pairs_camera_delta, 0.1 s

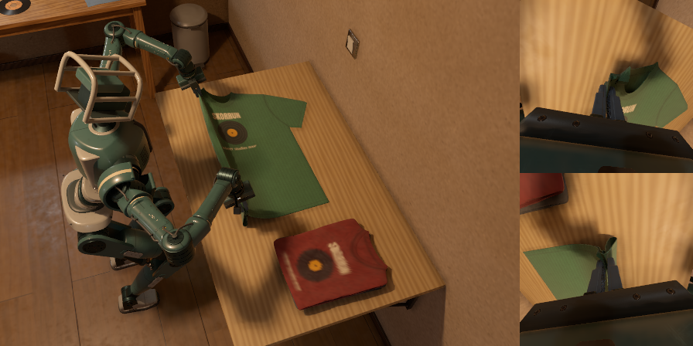R -58 124 1814, 21 53 82, -91 40 -3, 7. L -263 -340 2164, 21 53 82, 92 -40 3, 4. Base. Camera 2387, 3 -61 -79

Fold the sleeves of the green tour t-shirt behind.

R: position x=-18 y=+14 z=+7 rotation rx=+0.0 ry=+0.1 rz=-0.1 grip=+1 | L: position x=-18 y=+13 z=+7 rotation rx=+0.1 ry=+0.4 rz=-0.2 grip=-4 | base forward=+0 left=+0 turn_left=+0.0
